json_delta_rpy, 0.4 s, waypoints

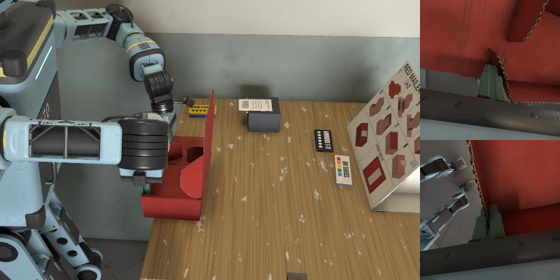R 298 -31 42, 0 -1 -100, 99 -16 0, 3. L 370 198 47, 13 -23 -96, -18 -96 21, 0. Base. Camera 412 -1010 917, 6 82 -58, 100 -8 -1

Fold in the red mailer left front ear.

{"right": {"position": {"x": -1.3, "y": -0.1, "z": -0.7}, "rotation": {"roll": 0.0, "pitch": 0.2, "yaw": 0.9}}, "left": {"position": {"x": -8.5, "y": -70.5, "z": 0.9}, "rotation": {"roll": 0.3, "pitch": -0.4, "yaw": 0.0}}}
